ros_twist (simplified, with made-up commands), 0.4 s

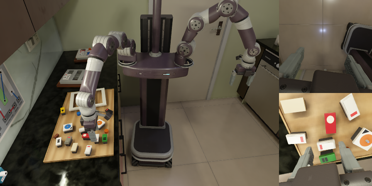R 564 -303 70, -1 0 -100, -99 -14 1, 59. L 180 526 137, 0 0 -100, 0 -100 0, 94. Base. Camera 1131 -27 770, -79 -6 -61, -6 100 -2

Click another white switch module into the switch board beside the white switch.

right_twist: {linear: {x: -0.003, y: 0.000, z: -0.053}, angular: {x: 0.00, y: 0.00, z: 0.00}}
right_gripper: {position: 0.059}
left_twist: {linear: {x: 0.000, y: 0.000, z: 0.000}, angular: {x: 0.00, y: 0.00, z: 0.00}}
left_gripper: {position: 0.094}
cmd_vel: {linear: {x: 0.000, y: 0.000}, angular: {z: 0.000}}
